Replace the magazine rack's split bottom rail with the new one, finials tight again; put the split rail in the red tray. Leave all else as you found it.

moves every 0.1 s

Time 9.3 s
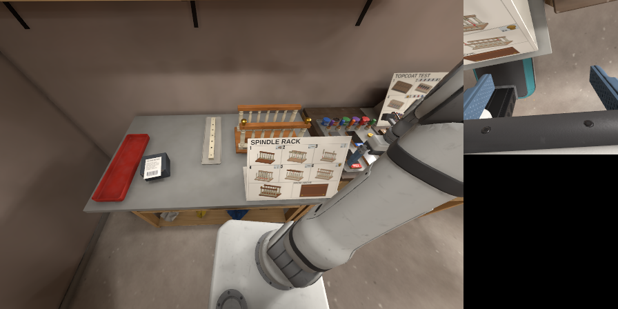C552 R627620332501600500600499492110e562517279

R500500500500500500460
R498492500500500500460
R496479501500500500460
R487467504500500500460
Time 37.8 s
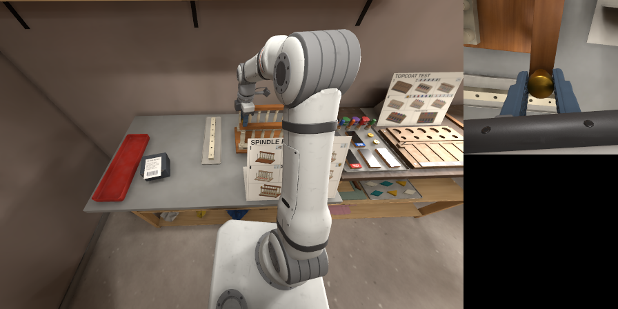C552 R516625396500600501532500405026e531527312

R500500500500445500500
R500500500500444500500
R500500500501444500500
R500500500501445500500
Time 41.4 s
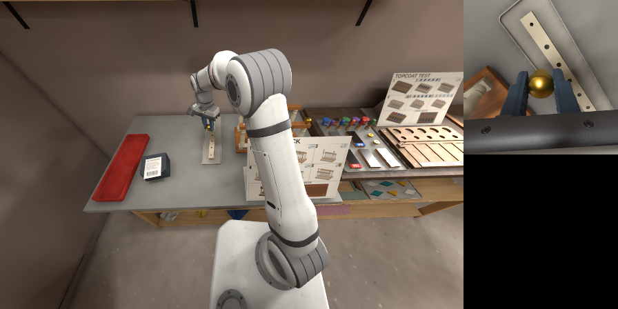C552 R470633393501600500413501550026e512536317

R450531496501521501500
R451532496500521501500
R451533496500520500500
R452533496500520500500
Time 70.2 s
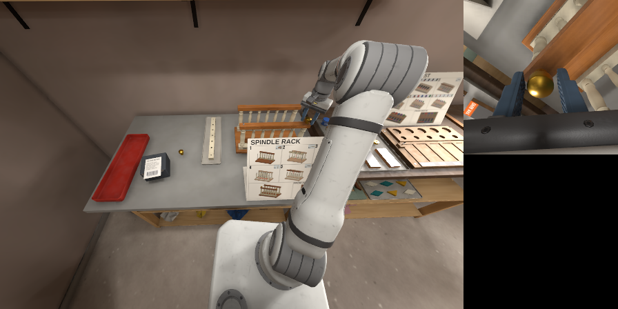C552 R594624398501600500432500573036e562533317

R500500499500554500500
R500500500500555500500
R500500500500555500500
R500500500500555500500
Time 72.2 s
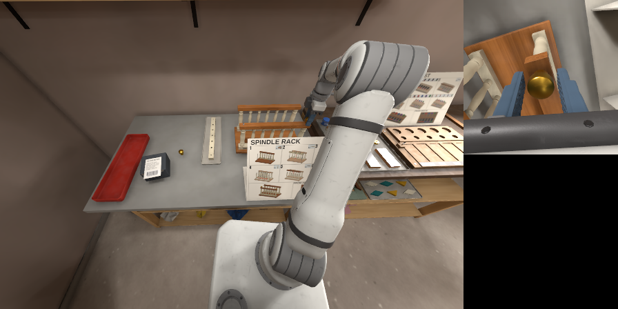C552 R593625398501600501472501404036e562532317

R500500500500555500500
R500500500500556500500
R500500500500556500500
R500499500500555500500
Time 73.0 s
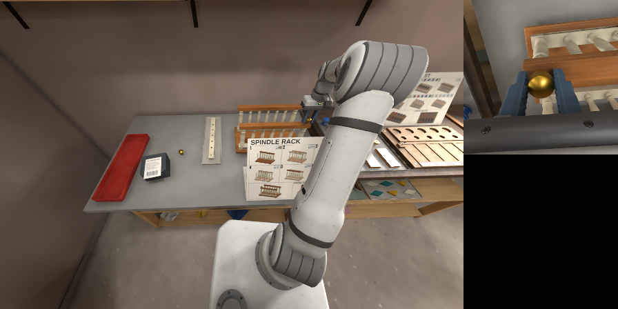C552 R593625398501600500400501491027e562533317

R500500499500448500500
R500500499500445500500
R500500499500444500500
R501500499500444500500
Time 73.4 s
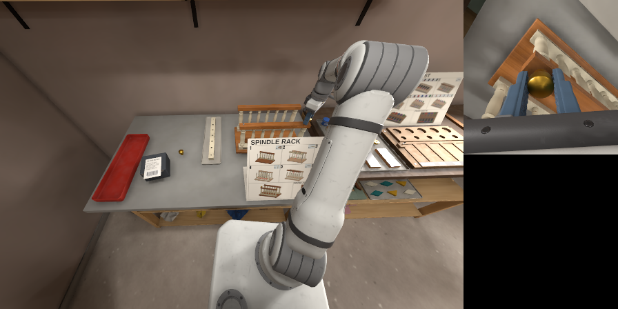C552 R593625398501600501440501420026e562532317

R501500500500445500500
R501500500500445500500
R501500500500444500500
R501500500500444500500
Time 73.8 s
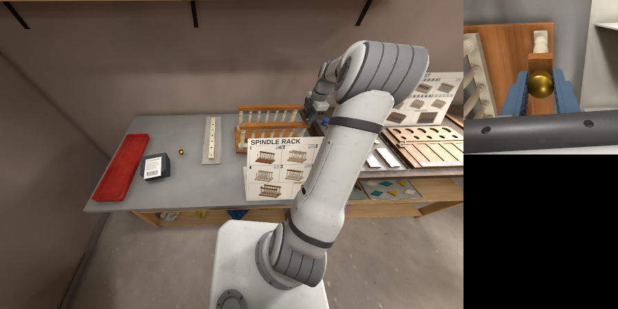C552 R593625398500600500519500402026e562532317

R501500500500445500500
R501500500500445500500
R501500500501445500500
R501500500501444500500
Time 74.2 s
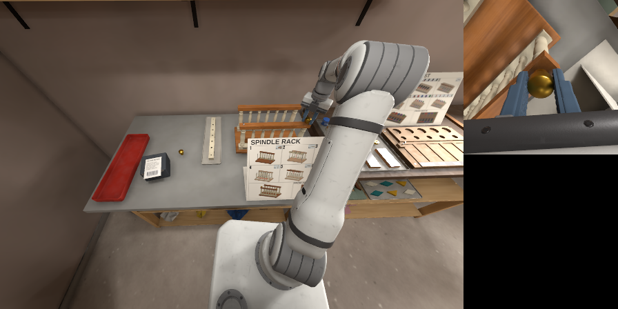C552 R593625398500600501585500448026e562532317

R500500500500444500500
R500500500500445500500
R500500500500445500500
R500500500500444500500
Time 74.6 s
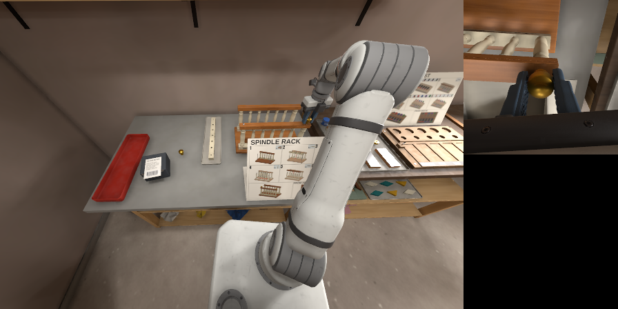C552 R593624398500600500598500518026e562532317

R500500500500444500500
R500500500500445500500
R500500500500445500500
R500500500500444500500
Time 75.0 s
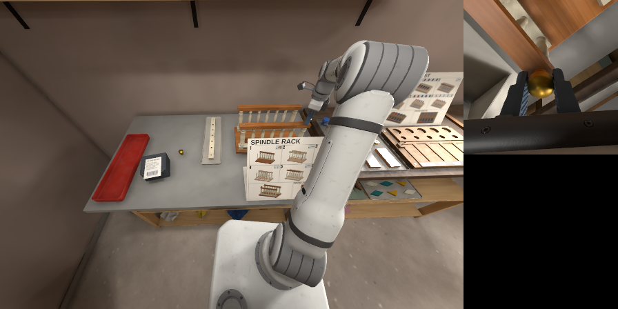C552 R594624398500600500543500590026e562533317

R500499500500444500500
R500499500500445500500
R500498500500445500500
R500497500501445500500
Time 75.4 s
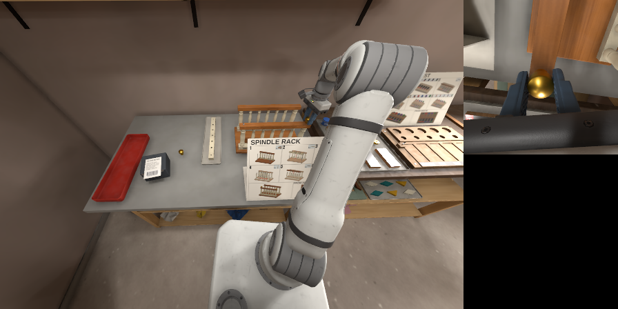C552 R594624398500600500462500593026e562533317

R500497500501445500500
R500498500500448500500
R500499500500467500500
hold
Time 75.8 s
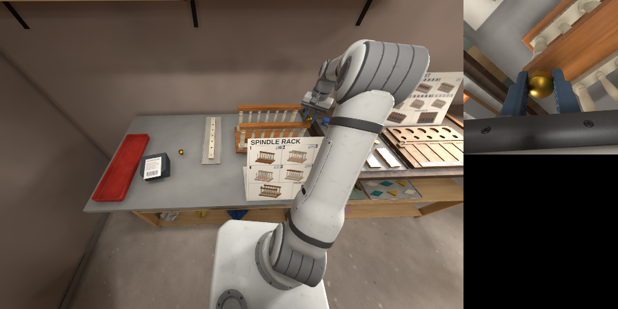C552 R594624398501600500416500555026e562532316

hold
R500500500500500500500
R500500500
R500497500
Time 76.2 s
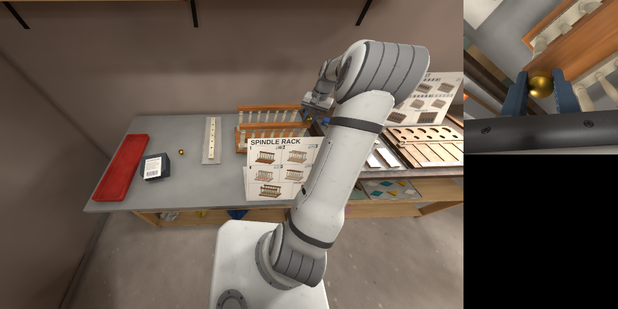C552 R594624398500600500416500555026e562532316

R500487499
R500475500500502500500
R502465502500513500500
R504462506500525500500
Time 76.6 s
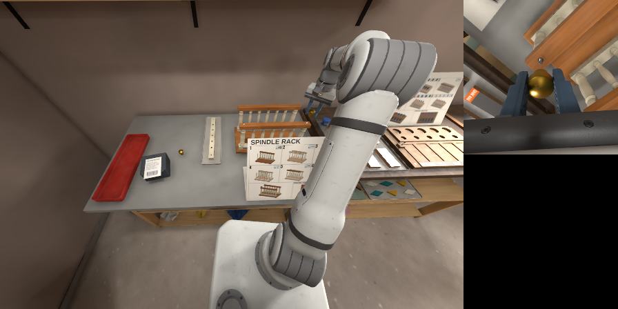C552 R594612399501600500425500566026e561531315

R509470510500534500500
R514483513500538500500
R518495514499540500500
R519502514500541500500
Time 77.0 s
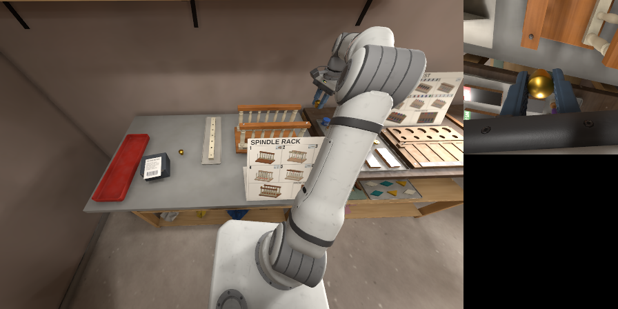C552 R600606405501600500473500596026e564534318

R519507513500541500500
R518509511500541500500
R517513510500541500500
R516515509500541500500
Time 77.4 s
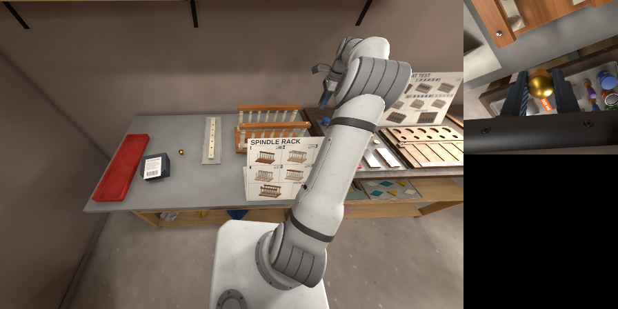C552 R608611409500600500534500594026e569541325

R514517508500541500500
R513519508501541500500
R511520507501541499500
R510520505500541500500
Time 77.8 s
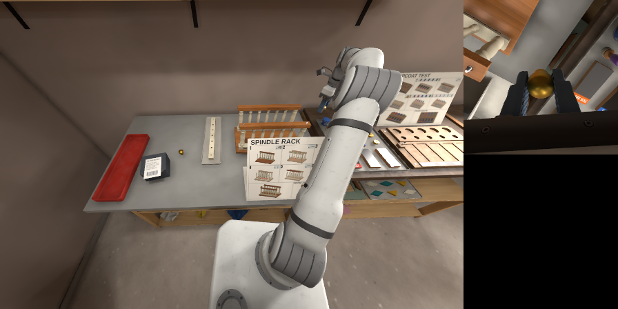C552 R613619413500600500582499557026e573546329

R509521504500541500500
R508522504500540500500
R506523503500540500500
R505523503500541500500
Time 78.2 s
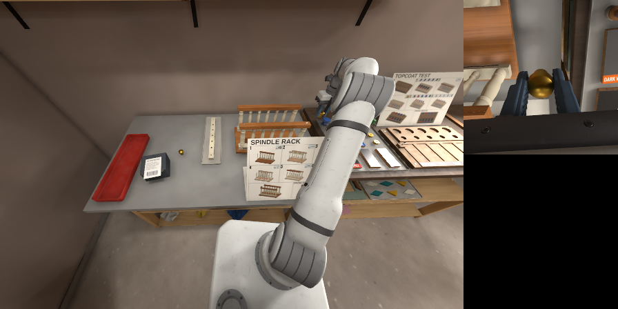C552 R617629414500600500600500499026e575551332

R505523503500541500500
R504523502500541500500
R503523502500541500500
R503523501500541500500
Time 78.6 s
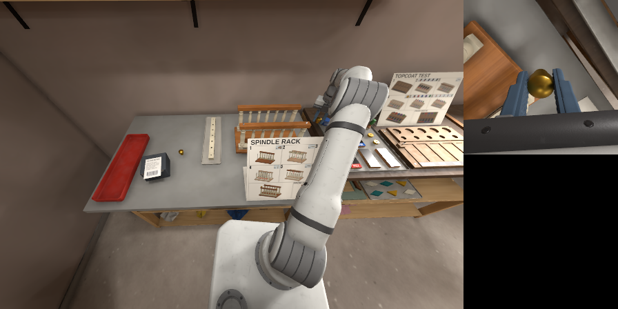C552 R619640416500600500581500441026e577556335

R503523501501541500500
R502524501501540500500
R502528501500538500500
R502534501500534500500
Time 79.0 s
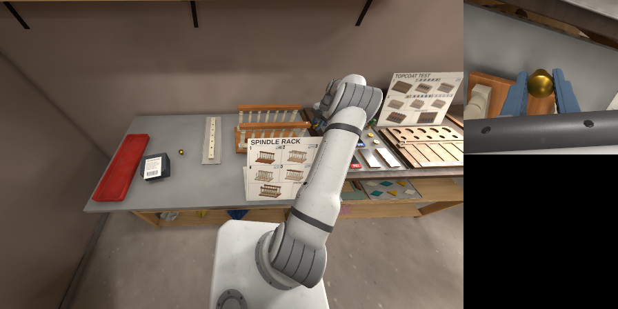C552 R620652416501600500534500406026e579560337

R502545501500522500500
R501552500500510500500
R500547500
R500534500
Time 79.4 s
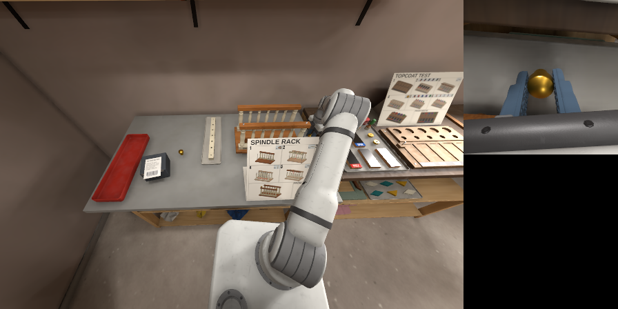C552 R620672416500600500520500402026e581569342

R500519499
R500510499
hold
hold
R500501500500500500516
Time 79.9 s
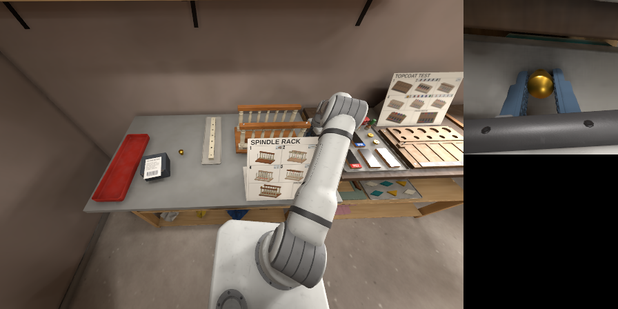C552 R620676416501600501520500402026e582572343

hold
hold
hold
hold
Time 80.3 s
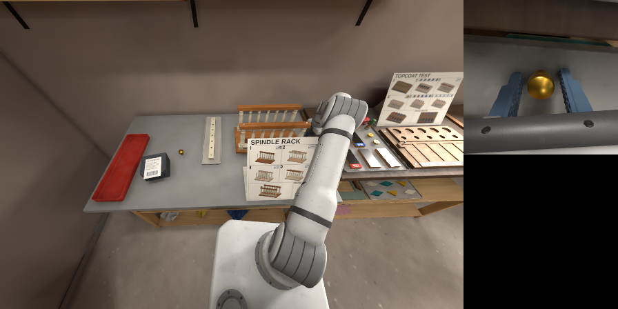C552 R620676416501600501520500402042e582572343

hold
R500498500
R500490500
R500480500
R500469500
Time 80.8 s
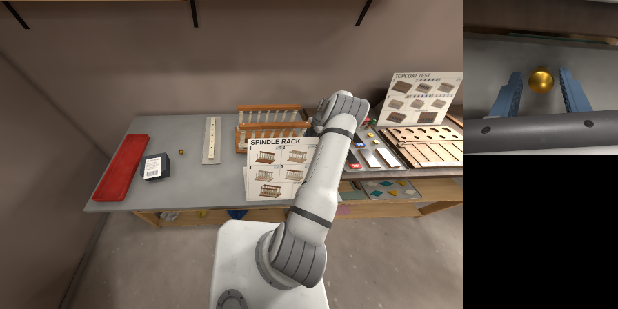C552 R620672416501600501520500402042e582570342

R499461500500499500500
R498451500500493500500
R496444500500484500500
R494448501500473500500
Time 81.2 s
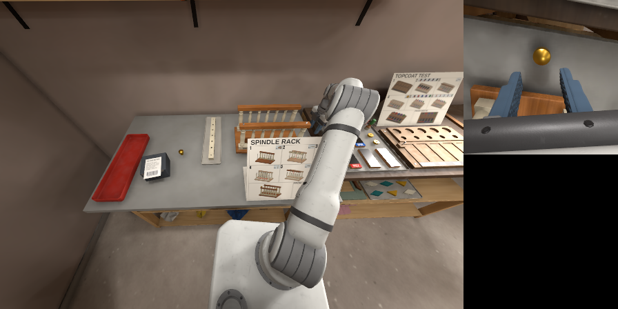C552 R619652416501600501532501405042e579561338

R491456502500464500500
R487462502499460500500
R484464502500459500500
R480467501500459500500
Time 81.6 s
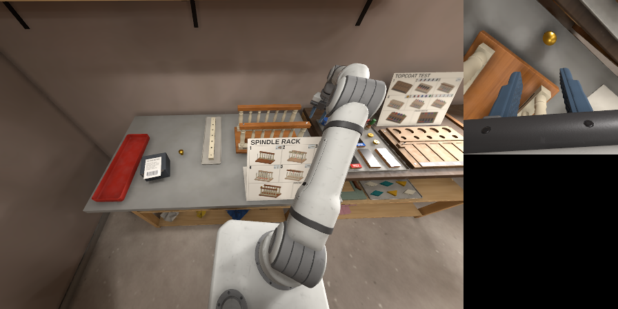C552 R614634417501600501578500438042e575554335

R477470500499459500500
R472474499499459500500
R468478497500459500500
R466482495500459500500
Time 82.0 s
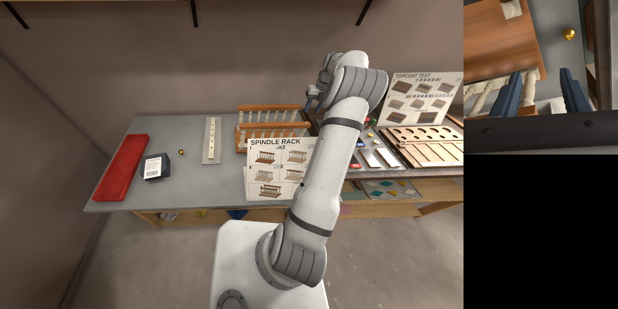C552 R602622417500600501600500495042e568547331

R465487493500459500500
R464491491500459501500
R463493489500460501500
R463495487500460500500
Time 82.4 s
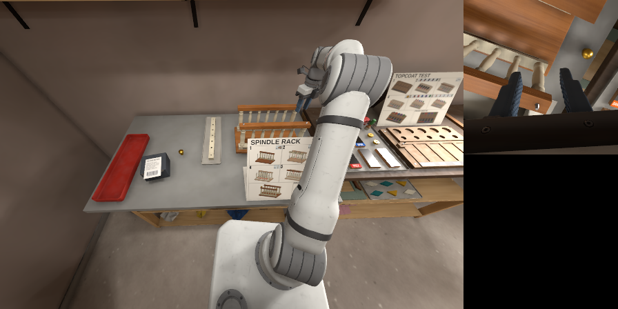C552 R586618413500600501584500554042e560539326

R464497486500459500500
R465499484500459500500
R465500482500459500500
R463500480500460500500
